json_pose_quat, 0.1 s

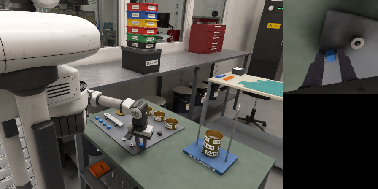R 597 1 866, 23 9 -97, -35 94 1, 26. Base. Camera 8 -515 1440, 69 62 -37, 68 -73 4
{"arm": {"position": [0.597, 0.001, 0.866], "rotation": [0.123, -0.177, 0.976, 0.026], "gripper": 0.026}, "base": [0.000, 0.000, 0.000]}

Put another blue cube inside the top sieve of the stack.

{"arm": {"gripper": 0.012}}
